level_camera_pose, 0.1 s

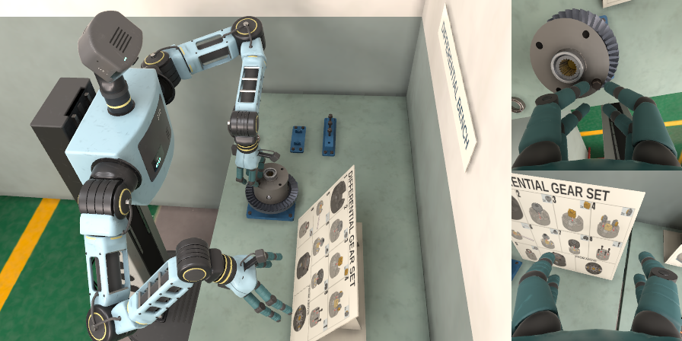R -35 963 506, 71 70 9, 12 0 -99, 112, tips 18 -66 131, 19 65 131, -19 65 132, -19 -66 131. L -102 1079 923, 0 100 0, -34 0 -94, 19, tips 18 17 131, 19 -17 131, -19 -18 131, -19 17 131. Base. Camera 1223, -6 75 66, 100 8 0
R491741376571570509512500401112t500500500i500500500m500500500r500500500 L475770481500600500466500406019t500500500i500500500m500500500r500500500 B500500500

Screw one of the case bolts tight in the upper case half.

R491741376571570509512500401111 L475770478500600500535500406019t500500501i500500501
